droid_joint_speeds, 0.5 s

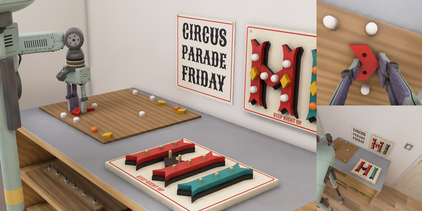R joints -64 94 83 120 83 94 134, 641 26 30, 0 0 -100, 19 98 0, 38. Torso joints 616. Base. Camera -750 -963 556, 86 42 -30, 43 -90 -1

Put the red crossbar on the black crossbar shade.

[0.04, 0.13, -0.20, 0.00, -0.21, 0.10, -0.12, 0.76, 0.000, 0.000, 0.000, 0.000]
